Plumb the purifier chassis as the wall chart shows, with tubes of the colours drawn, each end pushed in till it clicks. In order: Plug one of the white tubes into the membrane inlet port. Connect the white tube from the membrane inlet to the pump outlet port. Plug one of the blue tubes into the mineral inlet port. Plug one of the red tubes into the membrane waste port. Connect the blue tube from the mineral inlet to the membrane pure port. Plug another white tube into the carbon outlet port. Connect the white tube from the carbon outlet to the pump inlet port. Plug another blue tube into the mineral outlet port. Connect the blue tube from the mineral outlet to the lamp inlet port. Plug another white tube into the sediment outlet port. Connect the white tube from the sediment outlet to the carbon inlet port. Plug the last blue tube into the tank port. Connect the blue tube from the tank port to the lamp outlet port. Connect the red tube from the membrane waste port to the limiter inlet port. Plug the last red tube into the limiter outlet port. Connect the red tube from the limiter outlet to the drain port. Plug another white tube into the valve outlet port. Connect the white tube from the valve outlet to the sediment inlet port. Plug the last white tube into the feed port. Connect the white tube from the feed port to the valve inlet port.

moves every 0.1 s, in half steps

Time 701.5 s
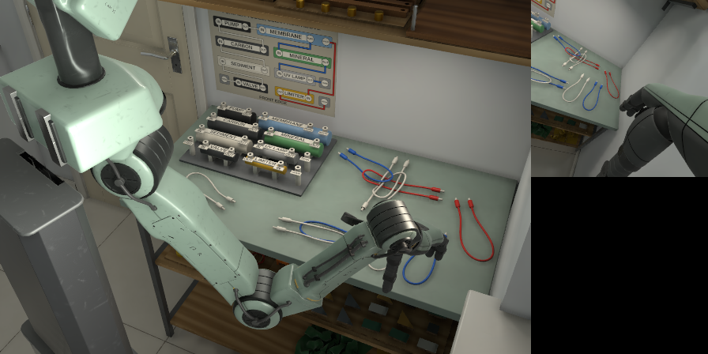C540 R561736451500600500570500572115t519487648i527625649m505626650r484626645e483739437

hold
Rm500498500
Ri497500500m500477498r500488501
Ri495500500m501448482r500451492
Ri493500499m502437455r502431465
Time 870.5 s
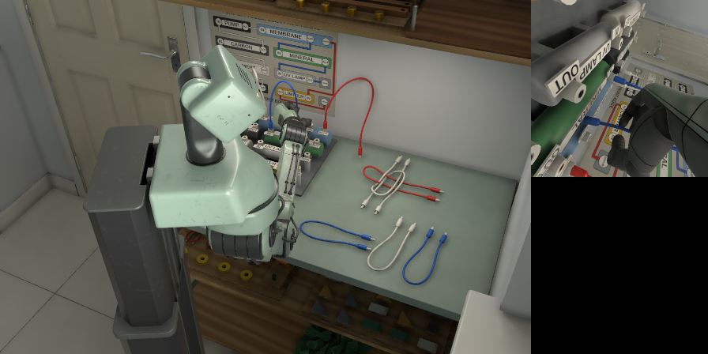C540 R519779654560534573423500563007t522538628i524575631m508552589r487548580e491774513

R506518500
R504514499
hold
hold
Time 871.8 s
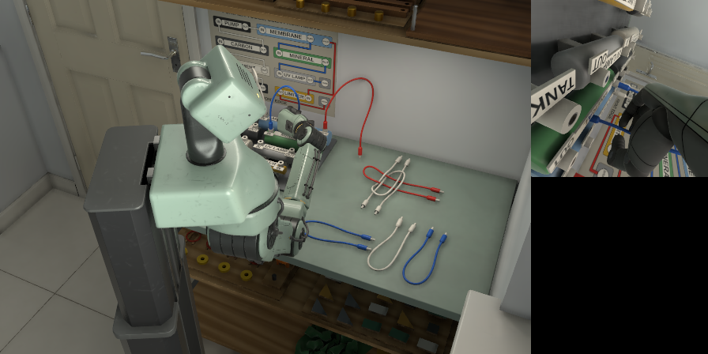C540 R519782654540532586409500542007t522538628i524575631m508552589r487548580e498772513

R499512502502480501500
R499520504502488501500
R496522505500494500500
R497520503
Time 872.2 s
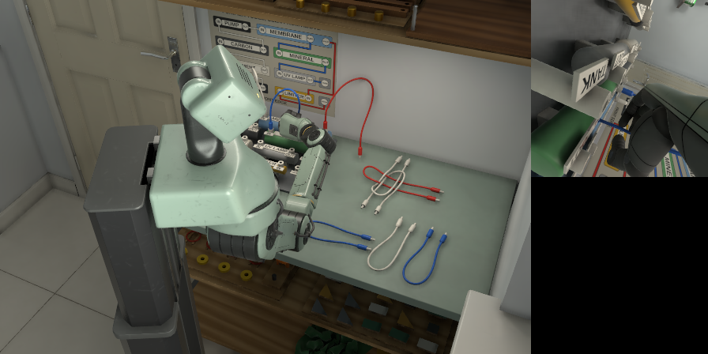C540 R518785655530531590405500532007t522538628i524575631m508552589r487548580e501770515

R497518503
R497514501
hold
R500502500
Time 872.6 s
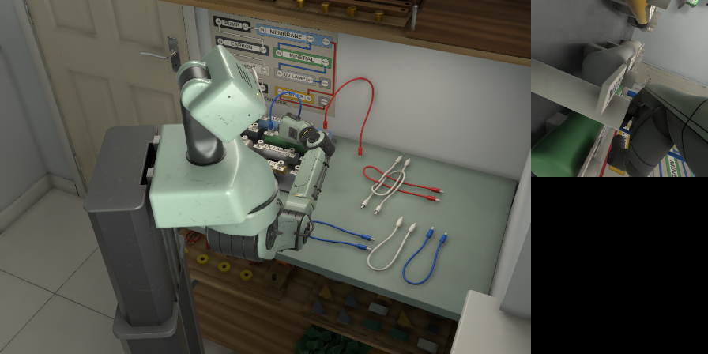C540 R517788656530531590405500532007t522538628i524575631m508552589r487548580e501770515

hold
hold
R494500506503498499500
R490498511503494499500
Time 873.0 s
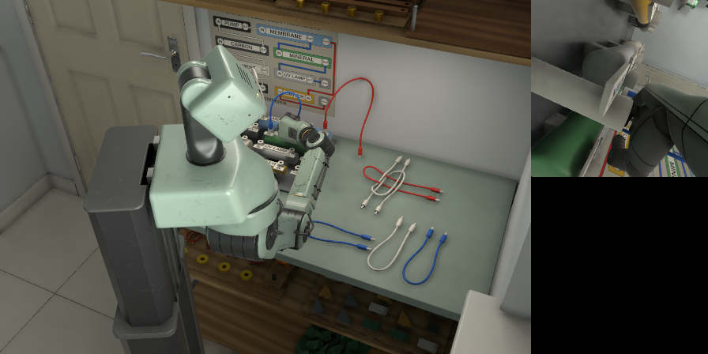C540 R516788657529530591405500531007t522538628i524575631m508552589r487548580e501769516

R491498514503494499500
R493500514
R495500513500498500500
R497498509
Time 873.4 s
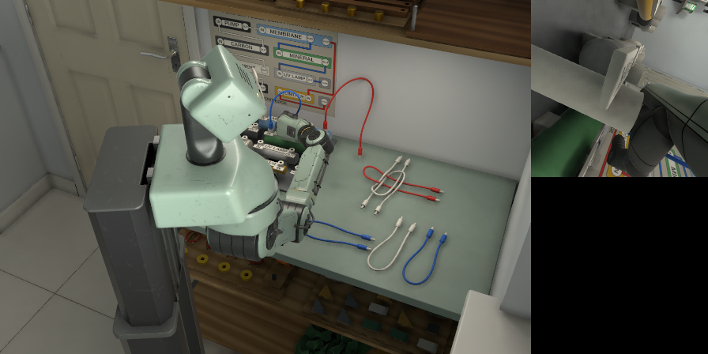C540 R515788660527529592404500528007t522538628i524575631m508552589r487548580e501766519

hold
R500500500
hold
hold
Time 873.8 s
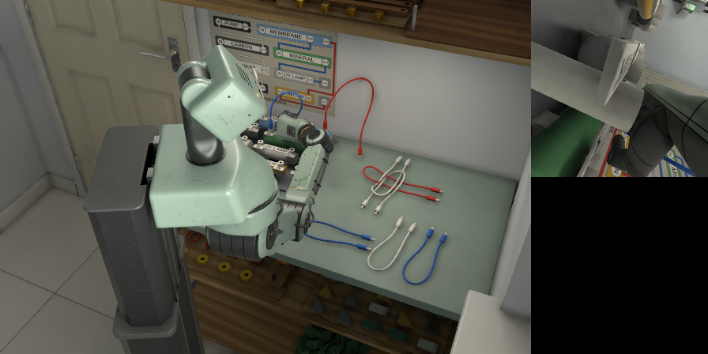C540 R515788660527529592404500528007t522538628i524575631m508552589r487548580e502766519

hold
Rt500502500i500496500
Rt500503500i501495500
Rt500503500i501495500
Rt500503500i501495500
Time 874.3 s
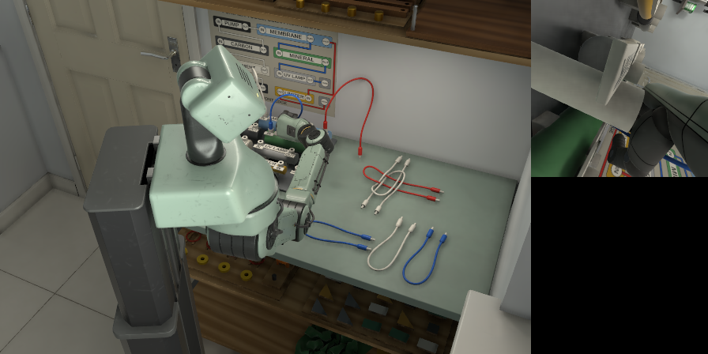C540 R515788660527529592404500528002t522540629i524571631m508552589r487548580e502766519

Rt500503500i500495500
Rt500503500i500495500
Rt500504500i500495500
Rt500504500i501494499
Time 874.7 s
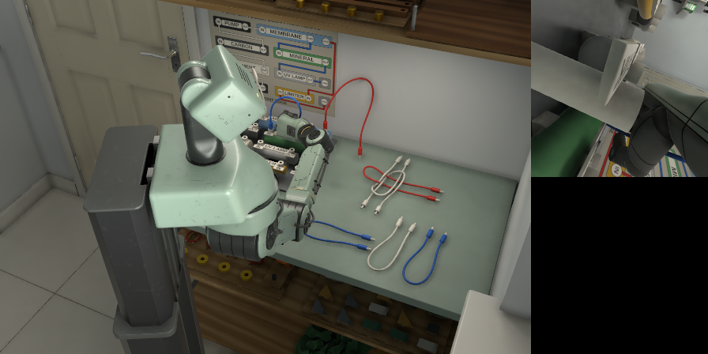C540 R515788660527529592404500528000t522542629i524566632m508553589r487548580e502766519

Rt500500499i501494498
Rt501506497i501494496m500500499
Rt502516492i503486491m500500496r500500497
Rt504524487i505479485r500500496
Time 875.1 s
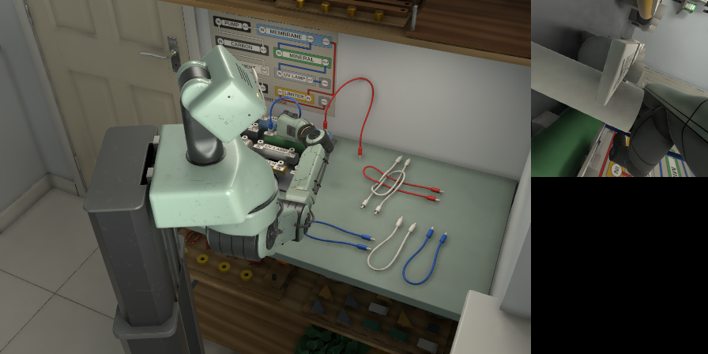C540 R515788660527529592404500528000t522543628i525564631m508553589r487548579e502766519

Rt504525486i505478484m500500496
Rm500500496r500500497
Rr500500497
Rm500500496r500500497
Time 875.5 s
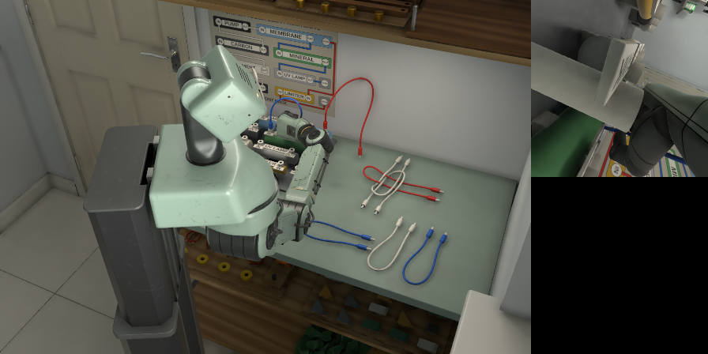C540 R515788660527529592404500528000t522545628i525563630m508554585r487549574e502766519

Rr500501497
Rm500500496r500501497
R501494498r500501497
R501486496m500500496r500501497
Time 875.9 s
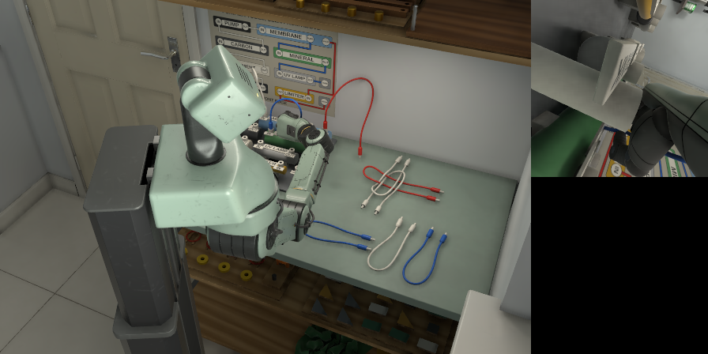C540 R515788660527530592404500528000t522545628i525563630m508555582r487550570e502766519

R502474494
R501464492m500500497r500501498
R500456487m500500497r500501499
R501450485m500500497
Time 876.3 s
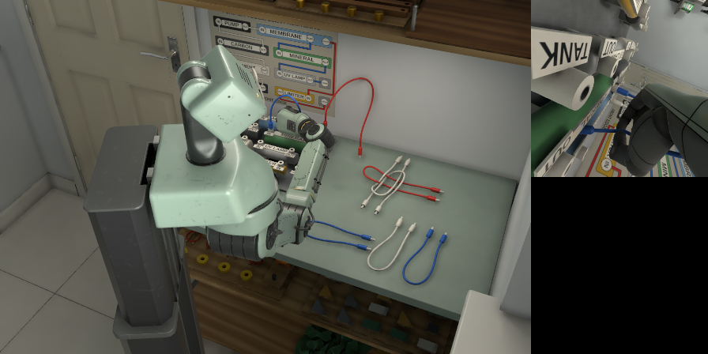C540 R515780658527529592404500528000t522545628i525563630m508555579r487551568e502767518

R501448485
R503452486m500499498
R502458488m500499498
R499468491
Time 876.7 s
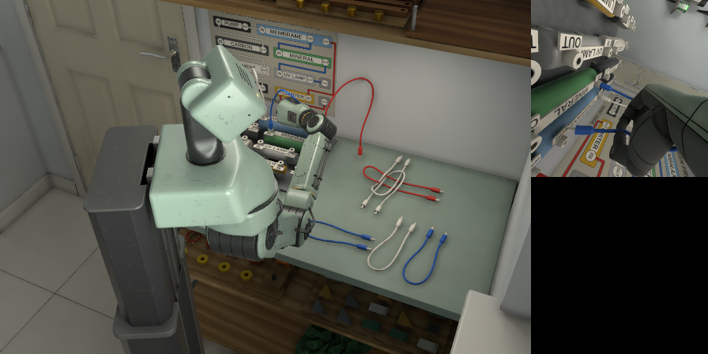C540 R516770655527530592404500528000t522545628i525563630m508555577r487551568e502768517

R498480495
R499492497
hold
hold
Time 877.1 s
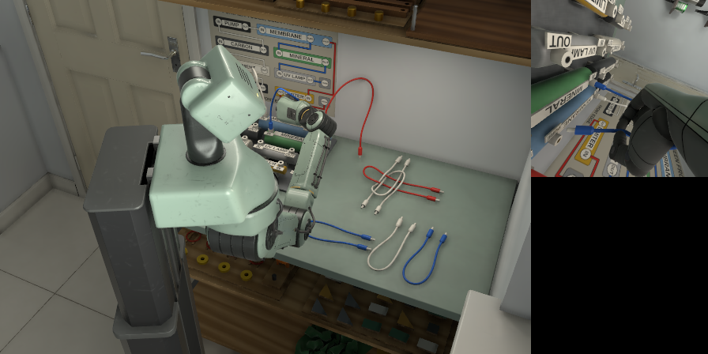C540 R515768654527530592404500528000t522545628i525563630m508554576r487551568e502768517

R501500496504500506500
R501502492506500513500
R501504490506502519500
R502506488509502524500
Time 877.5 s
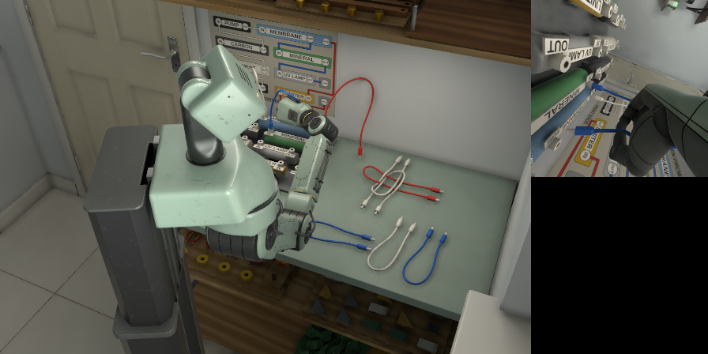C540 R515768653525529592405491529000t522545628i525563630m508554576r487551568e502770515

R501508484509502529500
R501506484511502529500
R501506485510502527500
R502506488509502524500
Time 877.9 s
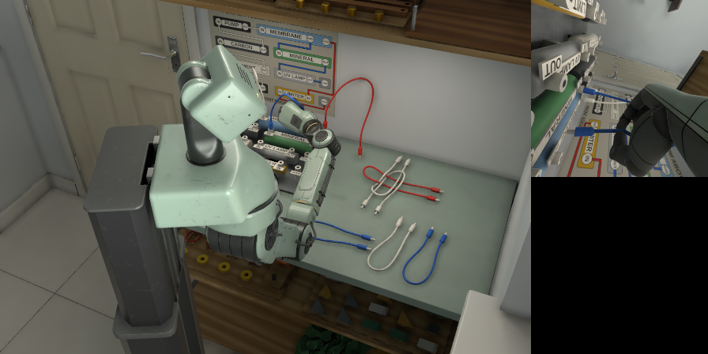C540 R515769650521527594409469529000t522545628i525563630m508554576r487551568e502774510

R501506490507502517500
R500502494504500512500
R501500496
hold
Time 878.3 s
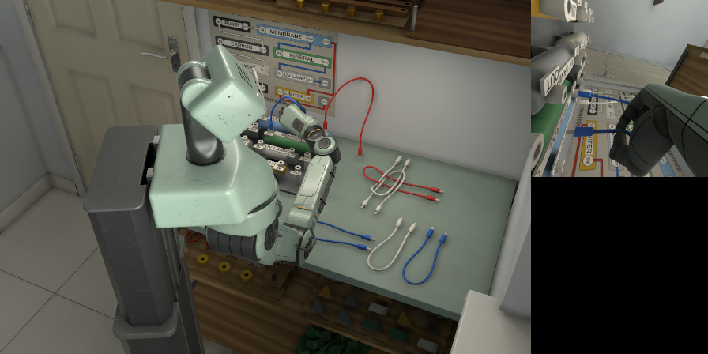C540 R516770649519526595413459528000t522545628i525563630m508554576r487551568e502776508

hold
hold
R497504497
R496510494
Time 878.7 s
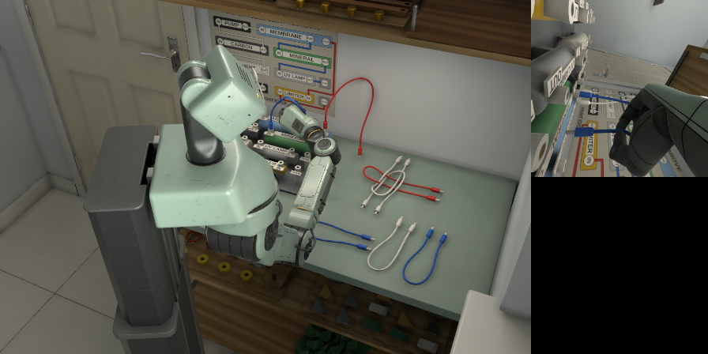C540 R515771648519526595413459528000t522545628i525563630m508554576r487551568e502776508

R498512495
R499510497
R500508500
R500506500
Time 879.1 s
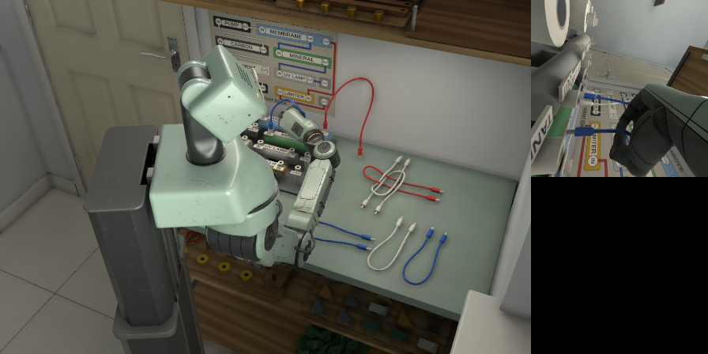C540 R515773648519526595413459528000t522545628i525563630m508554576r487551568e501777507

hold
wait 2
Rt503521488i504481487m500499501
Rt502510494i502493494m500498505r500498505
Rt500498499i499507499m500499510r500499506
